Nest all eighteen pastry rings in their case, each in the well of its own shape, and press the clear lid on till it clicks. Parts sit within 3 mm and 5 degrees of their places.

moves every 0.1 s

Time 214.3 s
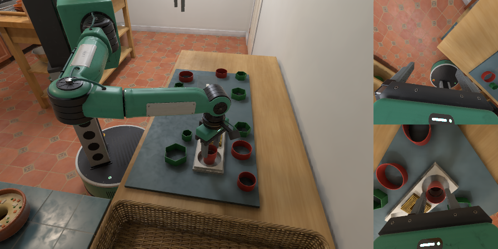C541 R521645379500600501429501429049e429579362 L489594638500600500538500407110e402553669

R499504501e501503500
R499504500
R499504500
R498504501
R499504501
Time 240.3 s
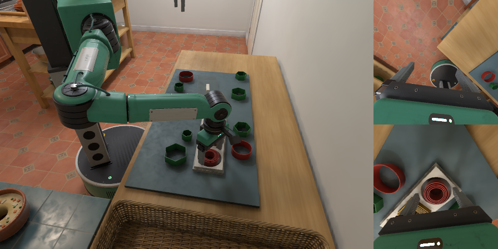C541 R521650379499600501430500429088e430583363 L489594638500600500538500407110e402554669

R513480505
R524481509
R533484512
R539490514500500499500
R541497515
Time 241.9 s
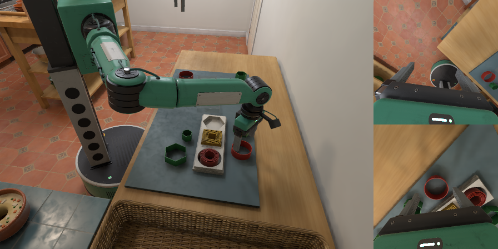C541 R552645390500600500430501429088e461577371 L489594638500600500538500407110e402554669

R498515501
R499515501
R499512501
R498508501
R498503500
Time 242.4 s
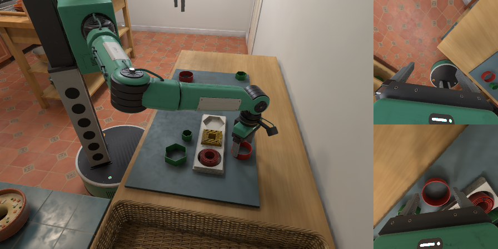C541 R552653390499600500430499429088e463578372 L489594638500600500538500407110e402554669

R499500500
hold
hold
R499498500500500500480
hold
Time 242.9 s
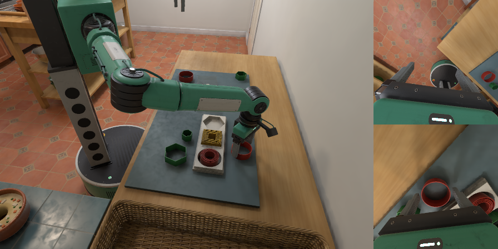C541 R552653390499600500430499429075e463578372 L489594638500600500538500407110e402554669

hold
R498499501
hold
R499499501500500499494
hold
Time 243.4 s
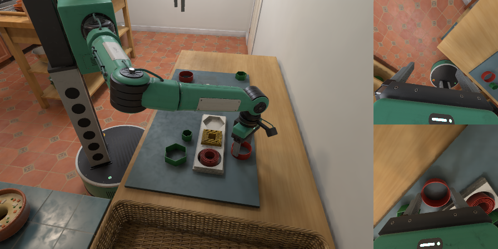C541 R552653390500600500430500429073e462578372 L489594638500600500538500407110e402554669

R499499500
hold
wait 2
R500492501500500500500
R500484501
R500476501
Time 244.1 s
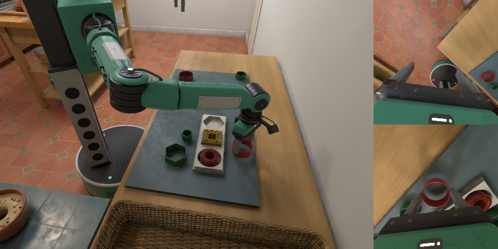C541 R552649390500600500430500429073e462578372 L489594638500600500538500407110e402554669

R497472500
R489474498
R479479494
R464486489e468508487 Le503500499
R452492485e455512485
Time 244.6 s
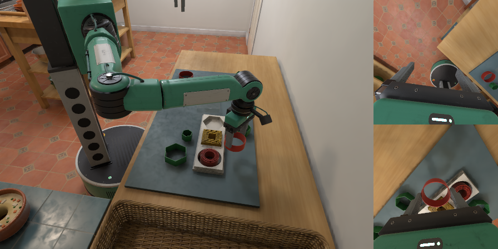C541 R540639386500600500430500429073e452579368 L489594638500600500538500407110e402554669

R449501484e452513487
R452507485
R465509490
R478507494
R489504497
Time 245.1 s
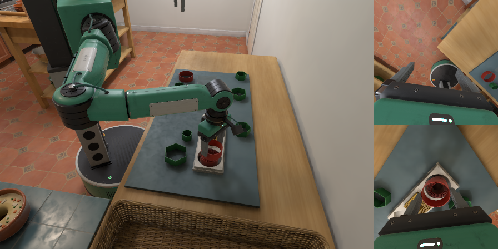C541 R522642380500600500430500429073e431583363 L489594638500600500538500407110e402554669

R494502499
hold
R498499500
hold
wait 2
R499499500501501500500
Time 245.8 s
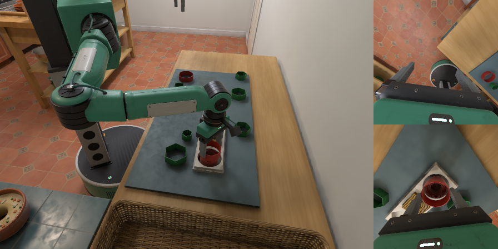C541 R521643380500600500430500429073e429583363 L489594638500600500538500407110e402554669

R498501499
R498503498501500500500
R499504499
R499505500
R499505501
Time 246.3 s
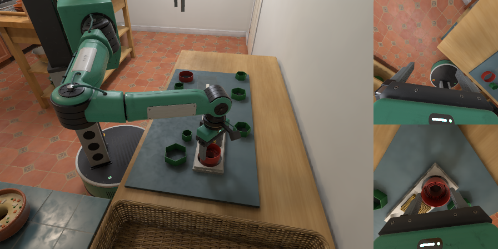C541 R521646379499600501429501429073e429583363 L489594638500600500538500407110e402554669

R499504501
R499504501
R499504500
R499504500
R499504500e500503500
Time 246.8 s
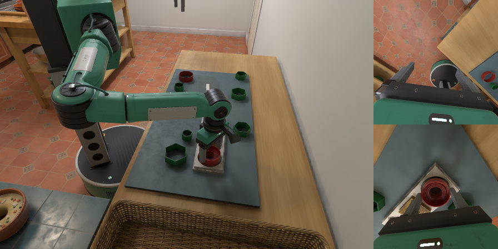C541 R521649379499600501429501429073e430583363 L489594638500600500538500407110e402554669

R498504501
R498504501
R499504500
R499504500
R499504501
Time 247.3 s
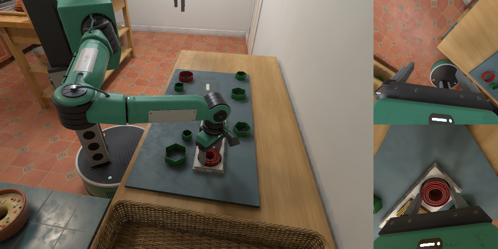C541 R521652379499600501429501429073e430584363 L489594638500600500538500407110e402554669

hold
hold
R499499500
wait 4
R499499499
hold
hold
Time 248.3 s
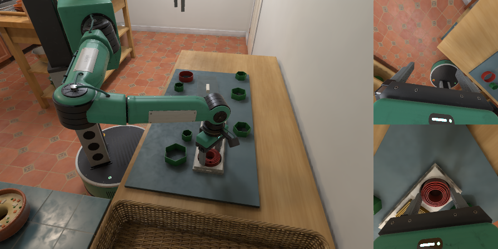C541 R521652379500600501429501429073e430583363 L489594638500600500538500407110e402554669

hold
R499499501500500500523
hold
hold
hold
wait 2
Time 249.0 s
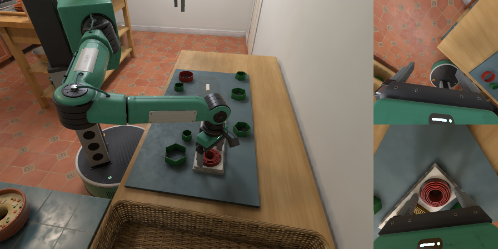C541 R521652379499600501429501429096e430583363 L489594638500600500538500407110e402554669

R499491500
R499483501
R498480509500500499500
R496480519
R495482532e504504501
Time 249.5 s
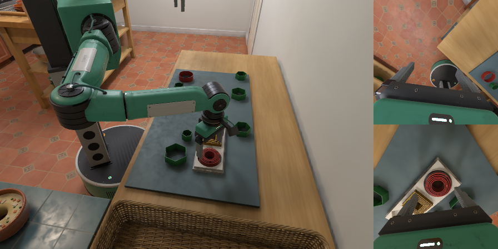C541 R520644385500600501429501429096e429583363 L489594638500600500538500407110e402554669

R493484543
R493490551
R491497555
R491499557e520497503
R491499556e523499504
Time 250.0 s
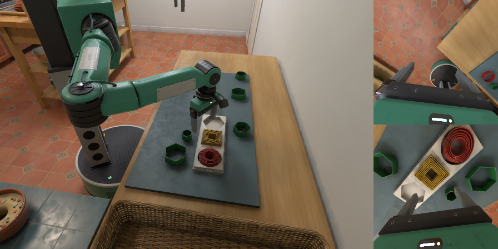C541 R516641413500600501429501429096e435583363 L489594638500600500538500407110e402554669

R491499556
R491499557
R491499557
R492498556
R491498556
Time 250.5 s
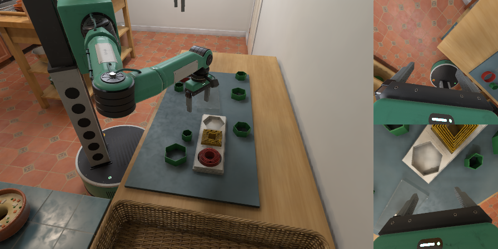C541 R512641444500600501429500429096e453578368 L489594638500600500538500407110e402554669

R491499557
R491499557
R491499557500499499500
R491499556e551489536
R491499556e550487540
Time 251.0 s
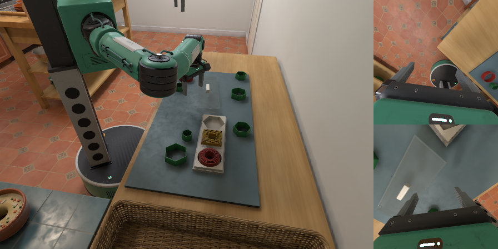C541 R507641474501600500430501429096e480574383 L489594638500600500538500407110e402554669

R492499556e548489544
R491499556e546491550
R491498556
R491499556
R491500556
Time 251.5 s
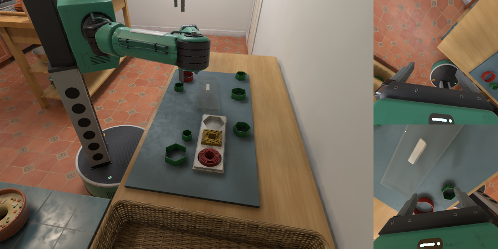C541 R502641505500600500430500429096e504569411 L489595638500600500538500407110e402553670

R491500555e528495558
R492502550e522496555
R493504542
R495506529
R497506517
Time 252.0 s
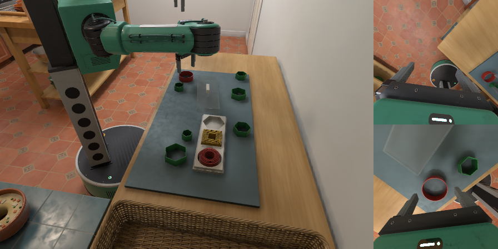C541 R499643528500600500430500429096e515569437 L489594638500600500538500407110e402554669

R498503507
hold
hold
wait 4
R500500499
hold
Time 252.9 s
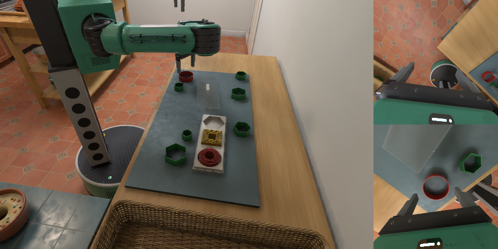C541 R499644529501600500430501429096e515569439 L489594638500600500538500407110e402554669

hold
hold
R500505498
R500512498
R499517499
R499518499500500501500
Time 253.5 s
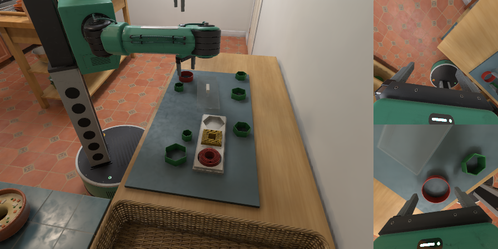C541 R499649528500600500430500429096e516572439 L489594638500600500538500407110e402554669

R499514499
R499510499
hold
R499501499
hold
hold
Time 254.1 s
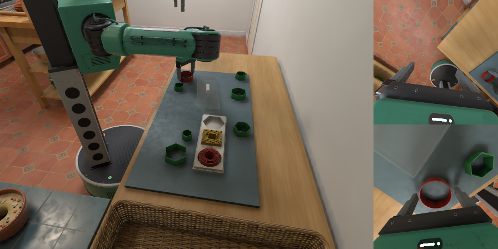C541 R499654528499600500430500429096e516575440 L489594638500600500538500407110e402554669

R500499500500500500480
hold
R499499499
hold
R499499499500500499493
R500499499500500499504
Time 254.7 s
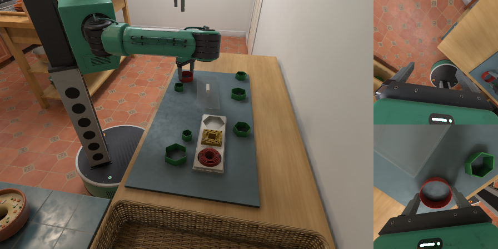C541 R499654528500600500430500429081e516575440 L489594638500600500538500407110e402554669

hold
hold
R499499500
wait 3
R499493499500500501500
R500485499
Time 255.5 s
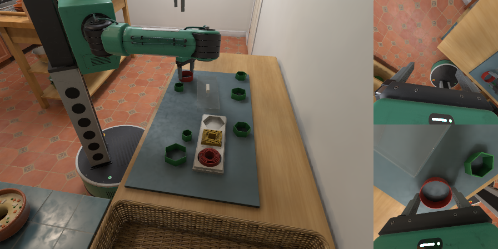C541 R499653528500600500430500429081e516574440 L489594638500600500538500407110e402554669

R500477499
R499473498
R500474491e497485489
R502479482e494487481
R504486468e489492467
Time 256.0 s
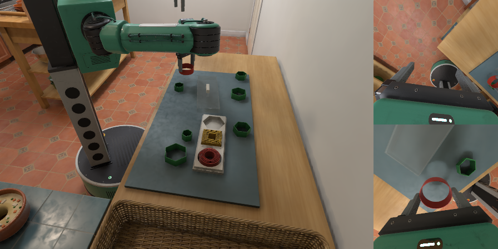C541 R500640525499600500430500429081e514567434 L489594638500600500538500407110e402553670

R506492456
R506496448
R506499445
R507499444
R507499444499501500500
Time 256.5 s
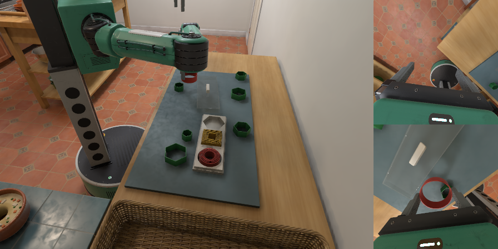C541 R504638497499600501430500429081e500569405 L489594638500600500538500407110e402554670

R507500444e461505451
R507500444e458505455
R507499444
R507499444
R507499445
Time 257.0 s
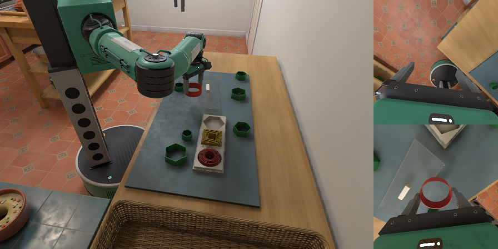C541 R508638467499600501430500429081e476574380 L489594638500600500538500407110e402554670

R507499445
R507499444
R507499445
R506499445
R507499445e464510489
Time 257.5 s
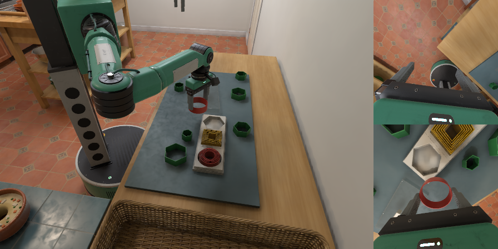C541 R512638436499600501430500429081e450579367 L489594638500600500538500407110e402554669

R507499445e468509491
R507499445e471508493
R506499445e475506495
R506499445e480506497
R507499445499500500500e485504498
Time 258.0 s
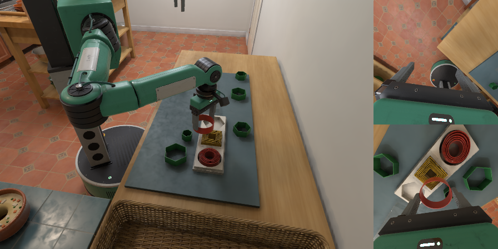C541 R517638406500600501430500429081e434584363 L489594638500600500538500407110e402554669

R507500446e490503499
R506504451e492501499
R505508458e495499499
R504508471e500500500
R502506483
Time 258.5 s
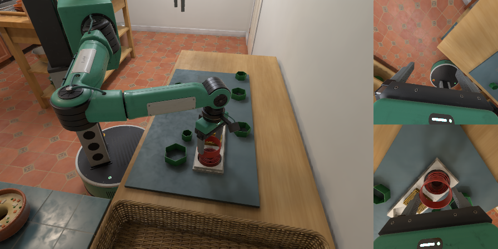C541 R520642382499600501429500429081e429585363 L489594638500600500538500407110e402554669

R501503492
R499501496
R499499499
hold
hold
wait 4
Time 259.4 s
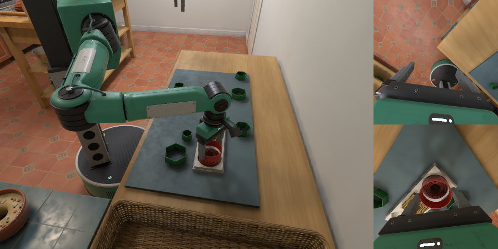C541 R521643379500600500429500429081e429585363 L489594638500600500538500407110e402554669

R499498502
hold
hold
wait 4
R499500501
R499502501501500500500
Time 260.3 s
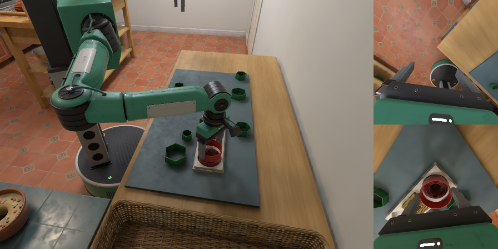C541 R521643379500600500429500429081e429585363 L489594638500600500538500407110e402554669

R499504500
R499504500501500500500
R499504500
R499504500
R499504501
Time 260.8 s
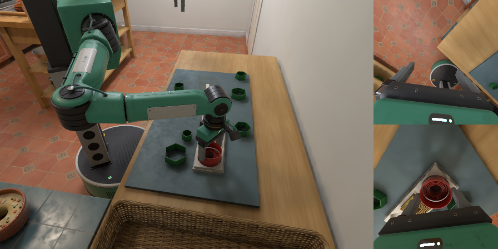C541 R521646379499600502429501429081e429584363 L489594638500600500538500407110e402554669

R499504501
R498504500
R498504500
R499504500
R500504501
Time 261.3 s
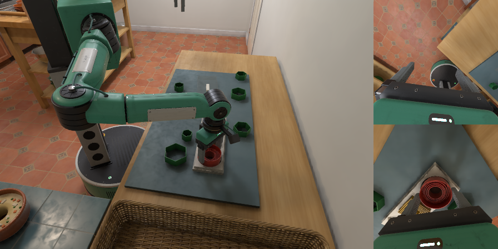C541 R521649379499600502429501429081e429584363 L489594638500600500538500407110e402554669

R499504501
R498505500
R498505500
R499504500
R499503501
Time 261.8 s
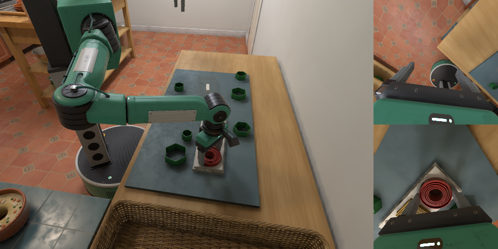C541 R521652379499600502429501429081e430584363 L489594638500600500538500407110e402554669

R499501501
hold
R499499500
hold
R499499500500500500510
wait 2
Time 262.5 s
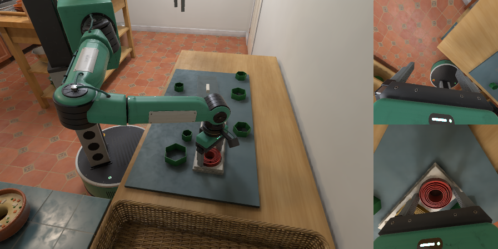C541 R521653379499600502429501429091e430584363 L489594638500600500538500407110e402554669

hold
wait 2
R499491501e499503500
R499484502500500499500e498504500
R495480507e497502500
R490480515e495502500
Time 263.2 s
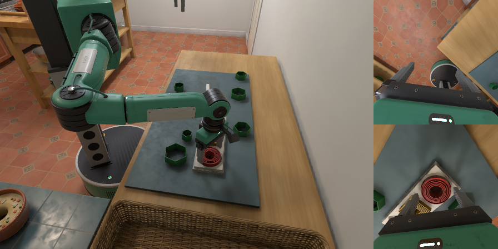C541 R520647381500600502429501429091e429585363 L489594638500600500538500407110e402554669

R483481525500499500500
R477483533
R473489539499499500500e488501499
R471496542e491502500
R473502539500499500500e493501500
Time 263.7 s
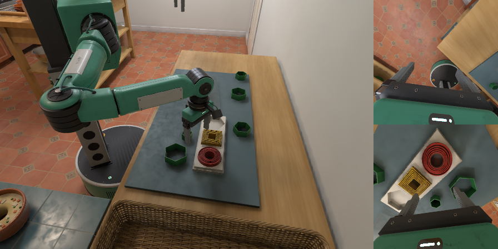C541 R508641398501600500431500428091e422586362 L489594638500600500538500407110e402554669

R477506533500499500500e496500500
R483507523e498501500
R490506514
R495503507
R498500503
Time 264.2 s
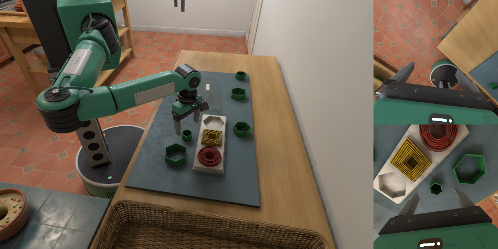C541 R501644409501600500431500427091e420586362 L489594638500600500538500407110e402554669

hold
R499499500
hold
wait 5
R499503500500500500461
R499506500
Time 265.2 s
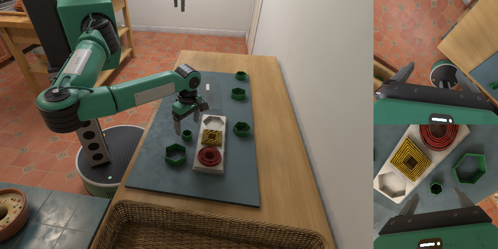C541 R501645410500600500431500427084e420586362 L489594638500600500538500407110e402554669

R498508500
R498508500
R498508500
R499508500
R499508500
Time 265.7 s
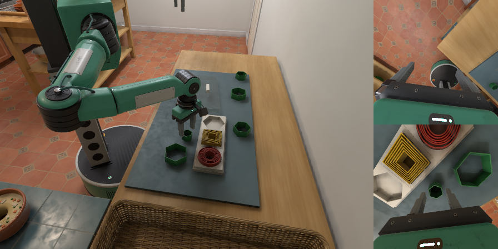C541 R500650409500600500431500427052e420585362 L489594638500600500538500407110e402554669

R499508500
R499507500e504502501
R499505500e503504501
R499502500500500500500e504501501
hold
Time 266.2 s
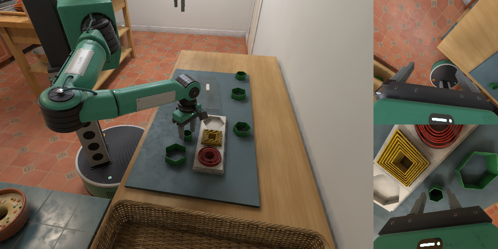C541 R501653409500600500431500427052e421585362 L489594638500600500538500407110e402554669

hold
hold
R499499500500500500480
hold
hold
